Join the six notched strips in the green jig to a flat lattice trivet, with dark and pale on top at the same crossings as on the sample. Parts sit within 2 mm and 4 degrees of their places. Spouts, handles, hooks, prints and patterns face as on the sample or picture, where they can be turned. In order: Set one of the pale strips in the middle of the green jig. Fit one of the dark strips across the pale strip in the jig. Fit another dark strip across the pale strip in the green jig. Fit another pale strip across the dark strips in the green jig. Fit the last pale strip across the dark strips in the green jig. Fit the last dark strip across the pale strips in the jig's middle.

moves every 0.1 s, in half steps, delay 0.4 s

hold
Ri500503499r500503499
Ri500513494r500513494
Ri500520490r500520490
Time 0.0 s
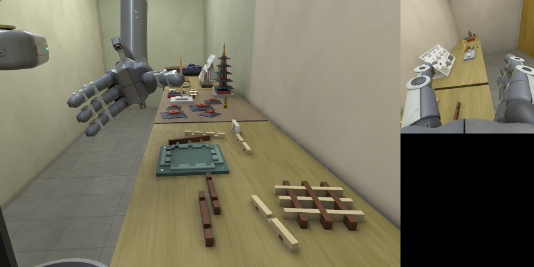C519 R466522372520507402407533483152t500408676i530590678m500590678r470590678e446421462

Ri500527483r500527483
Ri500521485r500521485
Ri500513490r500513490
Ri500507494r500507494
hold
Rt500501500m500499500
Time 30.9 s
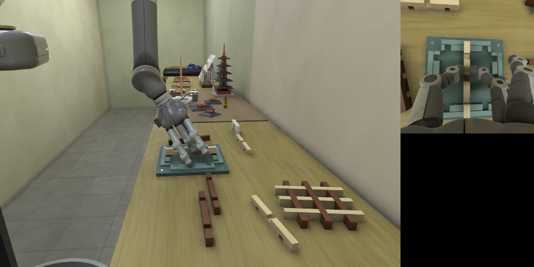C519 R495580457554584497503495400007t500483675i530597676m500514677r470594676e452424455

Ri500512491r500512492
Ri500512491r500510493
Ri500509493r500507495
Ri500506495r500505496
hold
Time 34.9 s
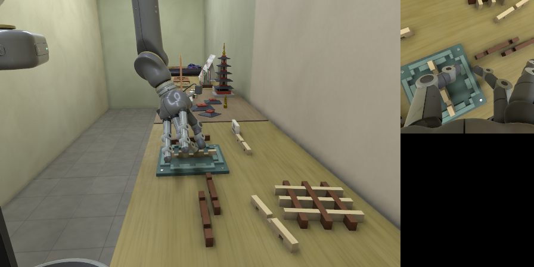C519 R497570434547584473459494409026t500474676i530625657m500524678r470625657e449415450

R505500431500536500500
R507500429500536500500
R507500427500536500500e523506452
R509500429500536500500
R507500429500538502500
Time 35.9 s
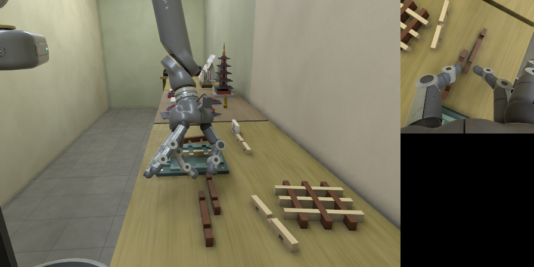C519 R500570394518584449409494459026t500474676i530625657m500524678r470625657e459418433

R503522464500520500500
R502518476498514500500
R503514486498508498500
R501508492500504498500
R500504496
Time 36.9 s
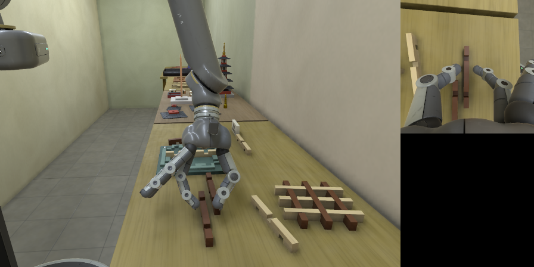C519 R501578373498584445400495495026t500474676i530625657m500524678r470625657e466428416

R498512498
R498516498
R500520500
R500522500
R500520500
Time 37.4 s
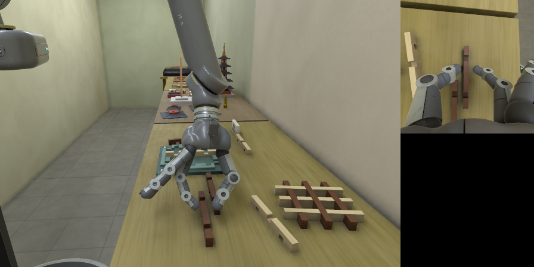C519 R501579373497584445400494495026t500474676i530625657m500524678r470625657e467428415

R500516500
R500514500
R500510500
R500506500
hold
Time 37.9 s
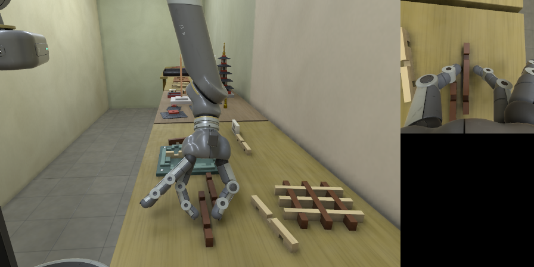C519 R501584372497584445400494495026t500474676i530625657m500524678r470625657e468433416

hold
hold
R500500500500502500500t500506500m500496500
hold
Rt500506500m500496500
Rt500506500m500495500
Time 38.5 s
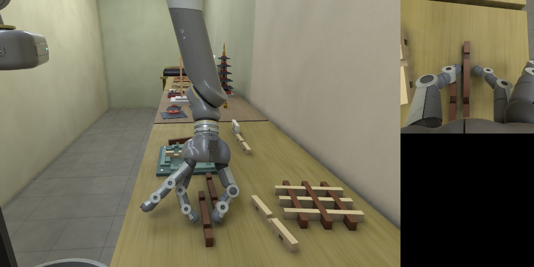C519 R501586372497584445400494495026t500474676i530625657m500524678r470625657e469435416

Rt500505500
Rt500506500m500495500
Rt500501499m500499499
Rt500508496i500498502m500487494r500496503
Rt500516492i500494505m500474488r500493506
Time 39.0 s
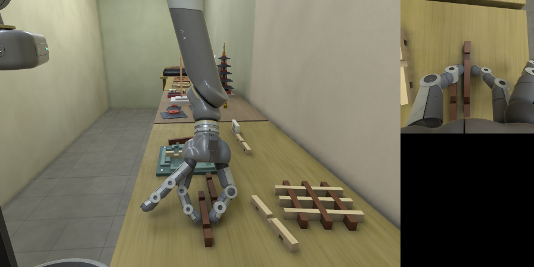C519 R501586372497584445400494496013t500481676i530625657m500518678r470625657e469436416

Rt500522489i500491508m500467483r500493506
R500492502t500521490i500492506r500492506
R498480502i500492506m500469484r500492506
R496464506i500492506r500492506
R495448514i500492505r500492505
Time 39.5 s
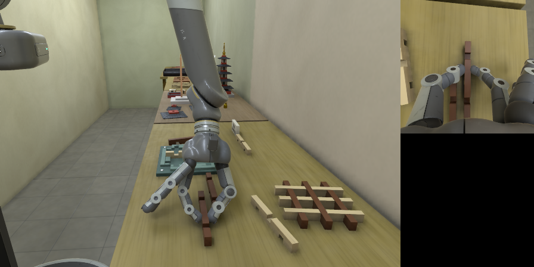C519 R501586372497584445400494496008t500484675i530621660m500515677r470620661e469436416

R492442533i500492505r500492505
R486450555i500494504r500492505
R480466576i500493504r500492505
R477482590i500495502r500494503
R475494596
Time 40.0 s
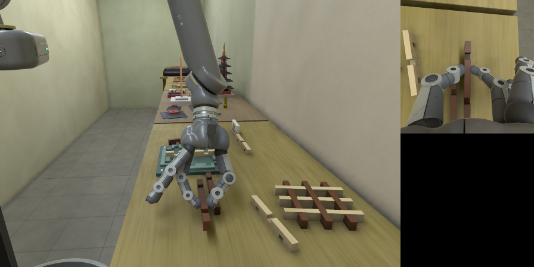C519 R500577375497584445400494496008t500484675i530608670m500515677r470608670e467428416

R473500598i500497501
R473500596i500495502r500497501
R473500596
R473500598
R473502598502500500500e491506537
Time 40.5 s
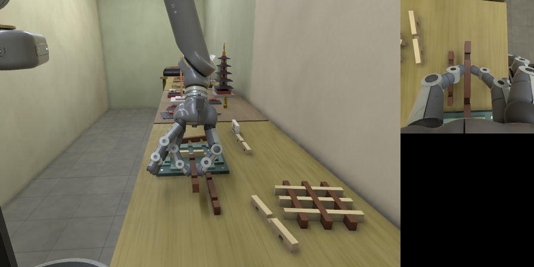C519 R494570398497584445400494496008t500484675i530600674m500515677r470598675e461420427

R473502598
R473500596
R475502592
R478504584
R481512570
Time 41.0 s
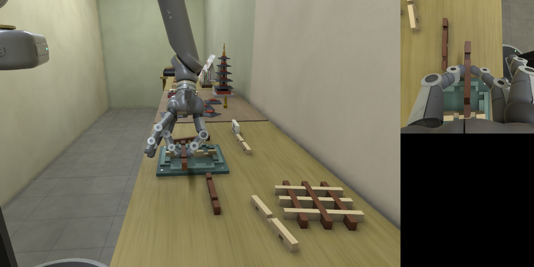C519 R487570426497584446400494496008t500484675i530595676m500515677r470596676e458421440

R486518553
R491522537
R493520519
R499514508
R500508502
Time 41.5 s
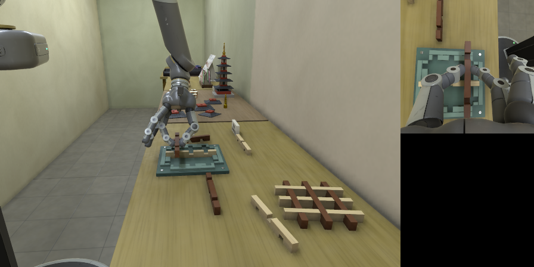C519 R480572448497584446400494496008t500484675i530595676m500515677r470596676e455425452

R500504500
hold
hold
hold
R500504498
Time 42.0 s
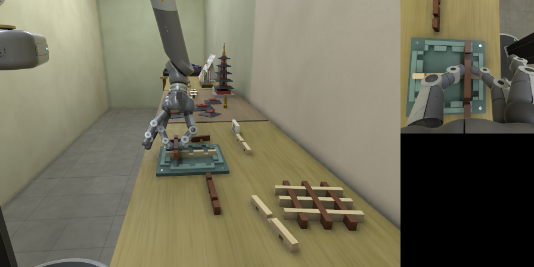C519 R479576452497584446400494496008t500484675i530595676m500515677r470596676e455429455

R500510498498500500500
R502512498
R500512500
R498510500
R500508500
R500506500
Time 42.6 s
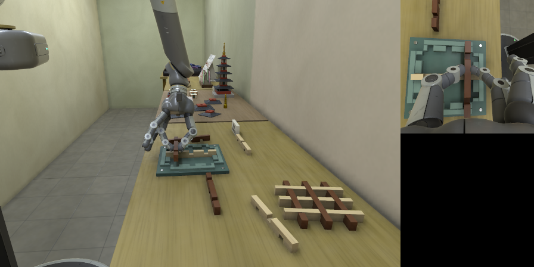C519 R479578452497584445400494496008t500484675i530595676m500515677r470596676e455431456

hold
R500502500
hold
hold
R500500500t500511496m500483493
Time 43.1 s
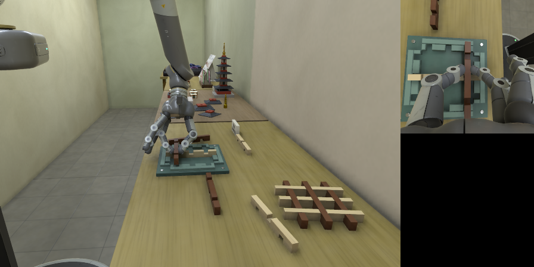C519 R479580452497583445400494496007t500484675i530595676m500515677r470596676e456433457

Rt500499500m500499500
R500498500t500498500m500501500
R500498500500502500500t500498500m500502500
R500494500502508500500t500497500m500503500
R502490498504516500500t500491500i500508496m500508500r500508496
R502486498508522499500t500482500i500516491m500516500r500517491
R502484498510528499500t500476500i500517490m500523500r500517490
R502482496512532499500t500473500i500516490m500526500r500516489
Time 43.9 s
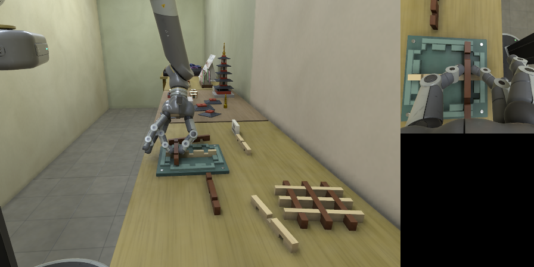C519 R479580452497584445400494496013t500482676i530595676m500518678r470596676e456433456

R502480498514534497500i500512492m500518500r500513490
R502482500512534495500i500510492r500510492
R500488504512532495500i500506495
R499494508512532495500
R499498510512534495500i500502498
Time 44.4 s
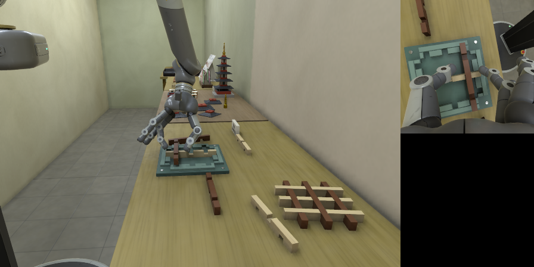C519 R479576452486588454402494519059t500459676i530614666m500541678r470614666e458429448

R501498510512534495500r500501499
R499498512512534493500
R499500512509534491500
R499500512509532491500
R497500512509532491500
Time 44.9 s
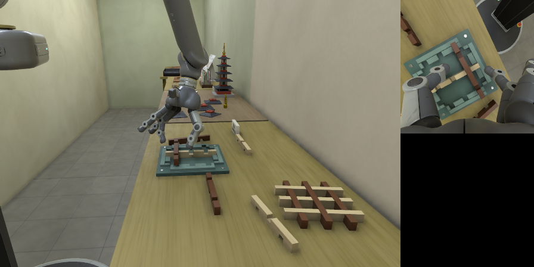C519 R479573454479593470413496549080t500448676i530624658m500551678r470624658e460424438

R497498512509534491500
R497498510509534489500
R499500510507532489500
R499500512505532490500
R497500512505532488500
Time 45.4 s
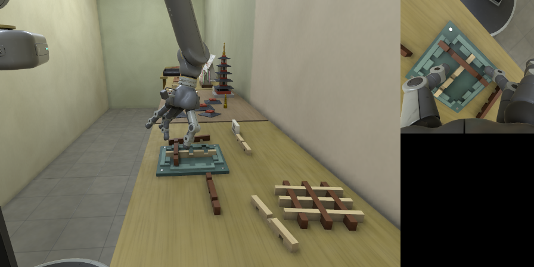C519 R479573458479597485433496574080t500447676i530624657m500551678r470624657e460420432

R497502508505532488500
R498502502505534488500
R498502500503534488500
R498504500501530488500
R498504502501524490500
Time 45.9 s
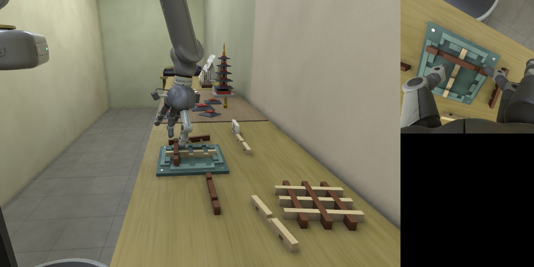C519 R479573461487599497459497591080t500447676i530624657m500551678r470624657e458416432

R498502500501518492500
R500500498500510496500
hold
R500500500500500500500
hold
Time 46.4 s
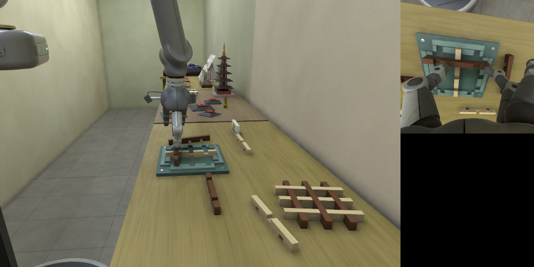C519 R478574462498600502488498599080t500447676i530624657m500551678r470624657e454413437

hold
R500506500
R500514500
R500518500
R500516500
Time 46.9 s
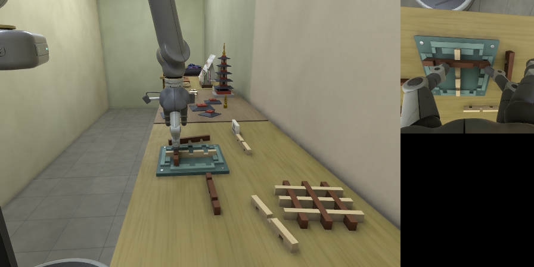C519 R478574462500600502493498600080t500447676i530624657m500551678r470624657e453412439

R500516500
R500516500t500499500
R500514500m500501501
R500516502
R500520502
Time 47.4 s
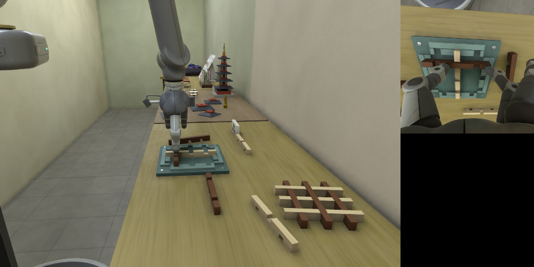C519 R478577462500600502493498600080t500447676i530624657m500551678r470624657e454415440

R500526500t500499501
R500528498
R500530498
Rm500501501
R500532498t500500502
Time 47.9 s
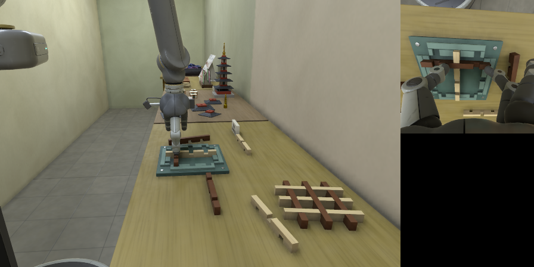C519 R478579462500600501493499600080t500447675i530624657m500551678r470624657e454416442

hold
hold
R502502498504500502500t500509501m500492501
R502500496504502502500t500512500m500488501
R505482488504508504500t500512499m500488500
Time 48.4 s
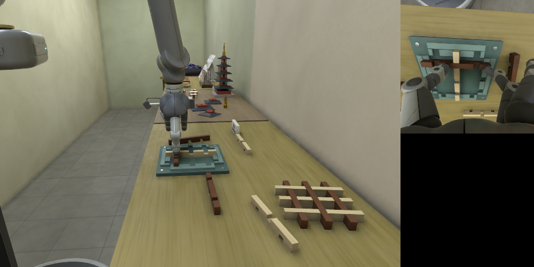C519 R478579462500600501493499600081t500446675i530624657m500550677r470624657e454416443

R507460481504514506500t500512500m500488500
R514460471505522508500t500512500m500488500
R519474464503528510500t500512500m500488500
R523486460503532512500t500512500m500494500
R523492458503534514500t500505500m500495500
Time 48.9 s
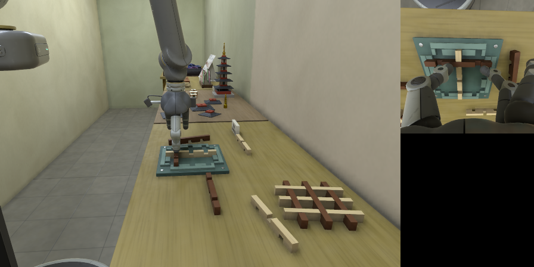C519 R479576460498600501497498600059t500457676i530624657m500539678r470624657e454415440

R521496456505534514500t500505500m500496500
R523498458505534514500t500507498i500498502m500487497r500498502
R521500458505534512500t500503500i500501500m500498500r500501500
R521500456507532512500t500506498i500498502m500491497r500498502
R521500456507532512500t500499501i500500499m500504501r500500499
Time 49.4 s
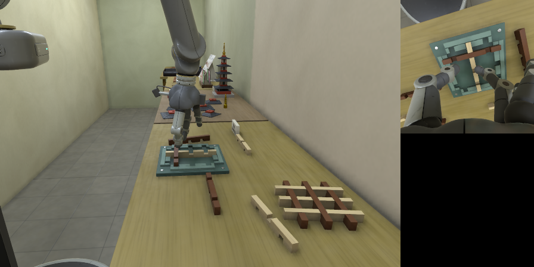C519 R484570450489599506526497596032t500471676i530624657m500526678r470624657e457412424

R521502456507534510500i500501499
R523502456509534509500i500505496m500506502r500503497
R521500456511534509500i500503497
R521500456511534507500i500502498
R519502456511532507500
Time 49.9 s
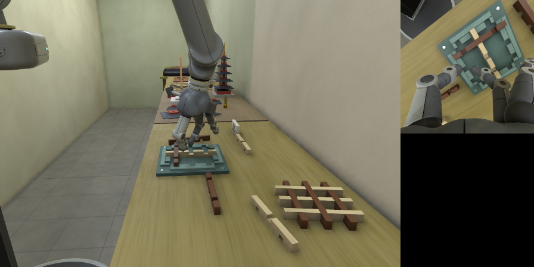C519 R490570438481597517556497583020t500476675i530621661m500519677r470622660e461416408

R519502456511532507500r500504496
R519502456511534507500
R521502456512534505500
R519502456512534505500r500503497
R519506455512534505500
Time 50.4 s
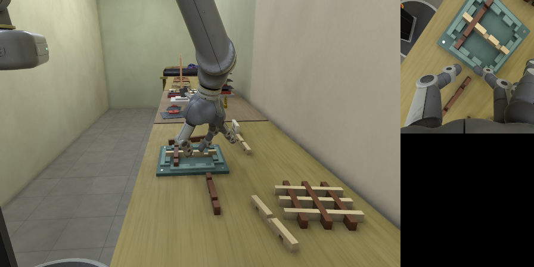C519 R496570427481593532580495560025t500475676i530624657m500524678r470622659e461420391

R521510454512534503500r500503497
R517516459512530501500
R517518463510526501500
R514522469508524501500r500503497
R510522475508520499500
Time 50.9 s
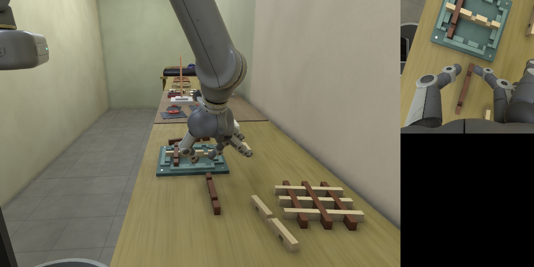C519 R502571415490588547595495530026t500475676i530625657m500524678r470621660e458425375

R507518481506512498500
R505512488502508500500r500503497
R504508496
R502504498500502500500r500503497
Rr500503497
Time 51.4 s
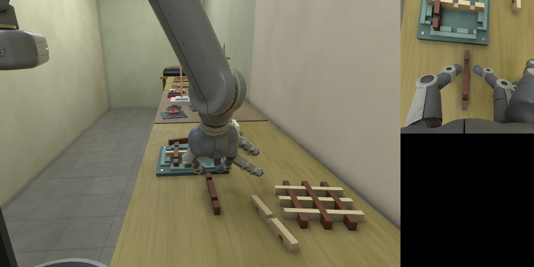C519 R506576406500583556600495508026t500475676i530625657m500524678r470620661e455434361

Rr500503497
Rr500503497
hold
hold
R500506498
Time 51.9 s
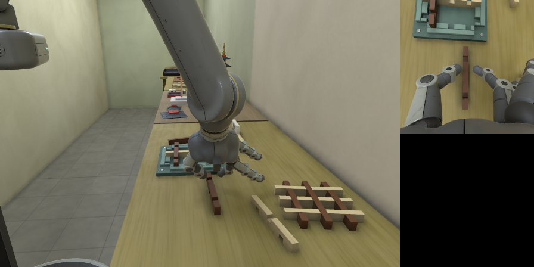C519 R506578405502583556600495505026t500475676i530625657m500524678r470618663e455436359

R498512498502500498500
R498518500
R498520500r500506495
R500520500
R500522500r500505496
R500518500r500505496
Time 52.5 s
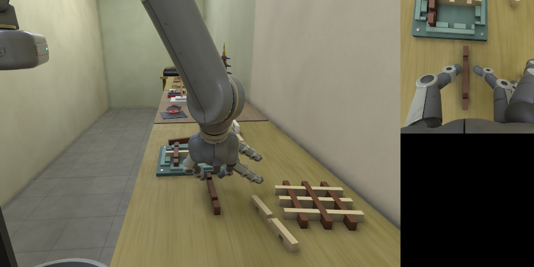C519 R506579404502583556600494505026t500475676i530625657m500524678r470616665e455437358

R500514500r500505496
R500510500r500505496
R500506500
hold
Rr500502498
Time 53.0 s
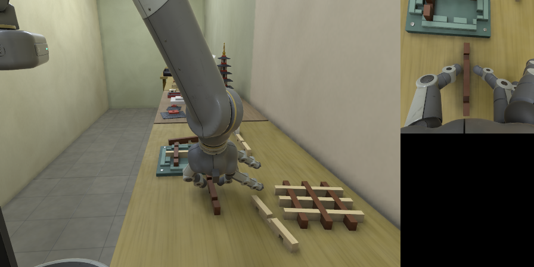C519 R506585404502582557600494505026t500475676i530625657m500524678r470620661e456442357

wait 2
Rt500505500m500495500r500502498
hold
Rt500505500m500495500
Rt500505500m500495500
Rt500505500m500495500
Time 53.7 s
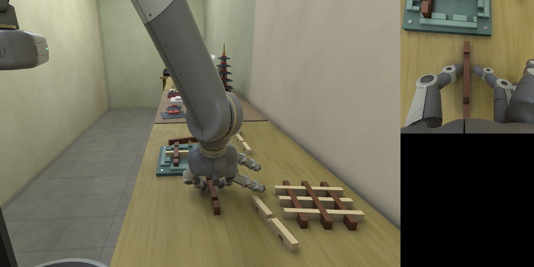C519 R506586404503582557600494505026t500475676i530625657m500524678r470623659e456444357

Rt500505500m500495500
Rt500503499m500494498
Rt500511495i500495504m500482492r500499500
Rt500519490i500493506m500470484r500496504
Rt500522489i500493506m500467482r500493506
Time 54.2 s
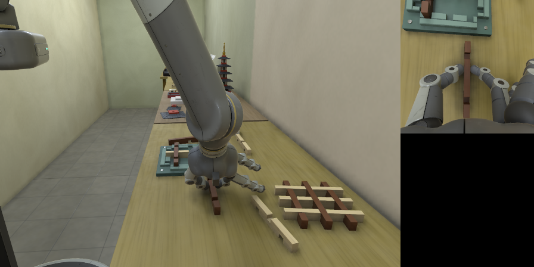C519 R506586404503582557600494505012t500481676i530625657m500517678r470622659e456443357

R500492500i500492506m500467482r500493505
R500480502i500492506r500493505
R498466506i500492506r500493505
R499452512i500492505r500493505
R498444528i500492505
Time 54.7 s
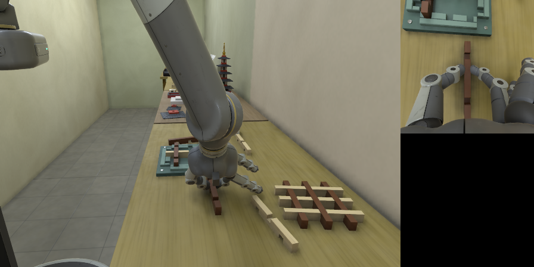C519 R506586404503582557600494505007t500484675i530618663m500515678r470616665e456443357

R498448552i500493504r500499501
R497462574i500493504r500501499
R496480588
R495492595
R495498597i500497501
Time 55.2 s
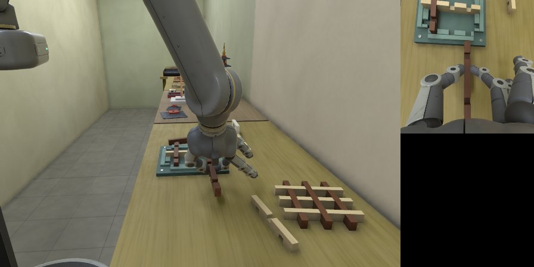C519 R506574409503582557600493504007t500484675i530605671m500515678r470606671e454434359

R495500597500502500500
R495500597i500497501
R497500592i500497501
R496506583
R497512568
